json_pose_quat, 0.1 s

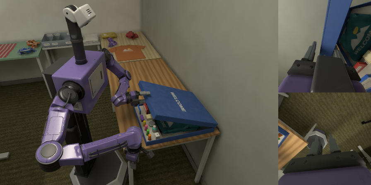R 431 -335 203, 0 0 -100, -11 -99 0, 30. L 417 139 271, 90 43 -6, -5 -2 -100, 55. Base. Camera 569 -861 1056, -17 79 -59, 98 21 0
{"right": {"position": [0.431, -0.335, 0.203], "rotation": [0.001, 0.998, -0.056, 0.000], "gripper": 0.030}, "left": {"position": [0.417, 0.139, 0.271], "rotation": [0.581, -0.616, 0.388, -0.364], "gripper": 0.055}, "base": [0.000, 0.000, 0.000]}

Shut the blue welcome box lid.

{"right": {"position": [0.430, -0.335, 0.203]}, "left": {"position": [0.402, 0.132, 0.235], "rotation": [0.580, -0.616, 0.389, -0.363]}}
